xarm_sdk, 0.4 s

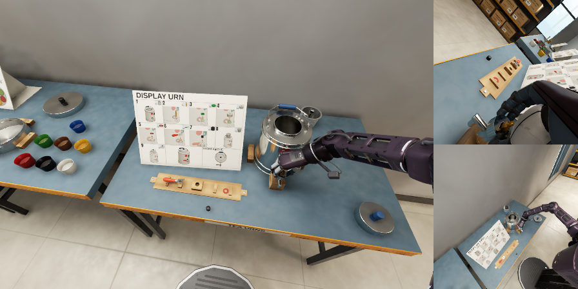R 489 -163 98, 4 9 -99, -14 99 9, 28, tips 12 17 105, 20 58 106, 5 58 105, -8 34 55, -18 32 50. Base. Camera 126 9 678, 62 10 -78, 15 -99 0
arm.set_servo_cartesian([489.4, -162.9, 97.8, 175.0, 3.1, -172.2])
arm.set_gripper_position(298)
arm.move_thumb(12.1, 17.1, 104.8)
arm.move_index(20.2, 57.6, 105.7)
arm.move_middle(4.8, 58.3, 105.2)
arm.move_ring(-8.4, 33.6, 55.1)
arm.move_little(-17.8, 32.4, 49.8)
base.move(0.0, 0.0, 0.0)

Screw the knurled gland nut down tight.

arm.set_servo_cartesian([489.5, -162.5, 97.3, 174.9, 3.1, -196.2])
arm.set_gripper_position(115)
arm.move_thumb(13.9, 36.2, 99.8)
arm.move_index(19.3, 49.7, 103.2)
arm.move_middle(5.2, 51.6, 102.5)
arm.move_ring(-8.3, 33.6, 52.6)
arm.move_little(-17.8, 32.9, 48.3)
base.move(0.1, -0.1, 0.0)
